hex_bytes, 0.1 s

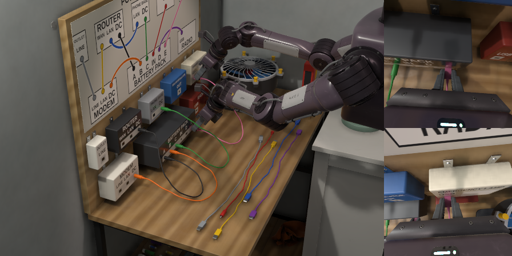R 19 885 1915, -51 82 24, 42 -1 91, 16. L 7 1020 1756, -52 82 24, 42 1 91, 16. Base. Camera 1085, 0 50 86, 100 1 0

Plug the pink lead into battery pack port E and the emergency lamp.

800800800800800800FFF800800800800800800FFF804800800
